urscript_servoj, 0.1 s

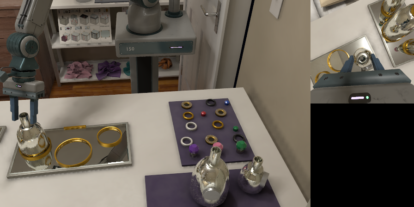R joints 51 49 16 88 -7 21 -19, 594 -400 149, 40 -13 -91, -30 -95 0, 52. Torso joints 601. Base. Camera 1304 -46 769, -77 6 -63, 7 100 0
servoj([0.8854, 0.8614, 0.2877, 1.5288, -0.1159, 0.3739, -0.3301])
rq_move(134)
set_torso([0.601])
set_base([0.000, 0.000, 0.0000])

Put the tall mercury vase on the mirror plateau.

servoj([0.8898, 0.8439, 0.2919, 1.5331, -0.1131, 0.3876, -0.3310])
set_base([0.000, 0.000, 0.0001])
